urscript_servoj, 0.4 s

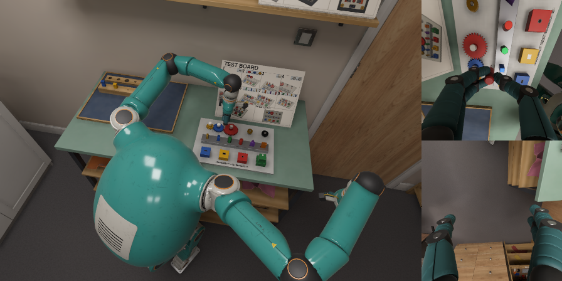R joints 104 141 -69 109 115 -99 -30, 272 -555 1014, 0 0 -100, 89 46 0, 126, tips 0 -75 146, 12 74 147, -12 74 147. L joints 126 42 -71 101 -77 97 -63, 446 -6 951, 2 3 -100, -88 -48 -4, 4, tips 0 10 145, 12 -11 146, -12 -11 146. Torso joints 372. Base. Camera -239 -380 1824, 50 33 -80, 60 -79 5
servoj([1.8228, 2.4538, -1.2101, 1.8994, 2.0123, -1.7241, -0.5211]) # right
rq_move(0) # right
set_thumb([0.000, -0.075, 0.146]) # right
set_index([0.012, 0.074, 0.147]) # right
set_middle([-0.012, 0.074, 0.147]) # right
servoj([2.2002, 0.7256, -1.2436, 1.7555, -1.3516, 1.6897, -1.1043]) # left
rq_move(247) # left
set_thumb([0.000, 0.010, 0.145]) # left
set_index([0.012, -0.011, 0.146]) # left
set_middle([-0.012, -0.011, 0.146]) # left
set_torso([0.372])
set_base([0.000, 0.000, 0.0000])

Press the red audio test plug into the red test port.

servoj([1.8234, 2.4545, -1.2096, 1.8989, 2.0136, -1.7248, -0.5219]) # right
servoj([2.2814, 0.4033, -1.2769, 1.5452, -1.3717, 1.6526, -0.9873]) # left
rq_move(255) # left
set_thumb([0.000, -0.004, 0.139]) # left
set_index([0.012, 0.001, 0.141]) # left
set_middle([-0.012, 0.001, 0.141]) # left
